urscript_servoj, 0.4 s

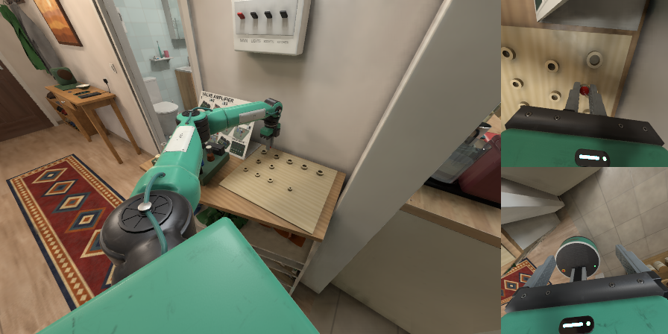R joints 84 38 -61 105 -88 116 -114, 551 -186 250, 0 0 -100, 0 -100 0, 110. L joints 84 62 -86 65 -92 87 -75, 648 597 76, 0 0 -100, 98 20 0, 17. Torso joints 606. Base. Head 52 40. Camera 108 69 566, 47 60 -64, 79 -62 0
servoj([1.4628, 0.6696, -1.0646, 1.8401, -1.5385, 2.0160, -1.9862]) # right
rq_move(0) # right
servoj([1.4600, 1.0889, -1.4967, 1.1403, -1.6058, 1.5185, -1.3146]) # left
rq_move(216) # left
set_torso([0.606])
set_base([0.000, 0.000, 0.0000])
set_head([0.9064, 0.6970])

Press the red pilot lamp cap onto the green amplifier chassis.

servoj([1.4631, 0.6702, -1.0639, 1.8427, -1.5376, 2.0162, -1.9843]) # right
servoj([1.5049, 1.1405, -1.4795, 1.2059, -1.6055, 1.5824, -1.3101]) # left
rq_move(255) # left
